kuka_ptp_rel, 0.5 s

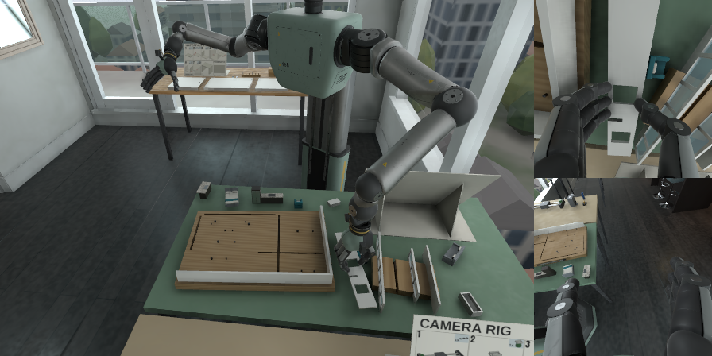R joints -50 53 77 105 -76 23 137, 381 -563 387, 72 41 -57, 50 -87 0, 126, tips 0 -75 145, 23 74 147, 0 74 147, -23 74 147. L joints 71 69 -109 94 -55 -9 69, 414 456 59, -2 1 -100, -71 70 2, 32, tips 0 26 145, 23 -25 146, 0 -25 147, -23 -25 146. Torso joints 930. Base. Camera 1057 698 868, -59 -55 -59, -67 74 -3

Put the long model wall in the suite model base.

R: PTP_REL {A1 -0.02, A2 -0.04, A3 0.04, A4 -0.02, A5 -0.03, A6 0.04, A7 -0.06}
L: PTP_REL {A1 3.46, A2 2.90, A3 2.36, A4 5.01, A5 -5.26, A6 0.00, A7 0.94}
L: GRIP(17.5)
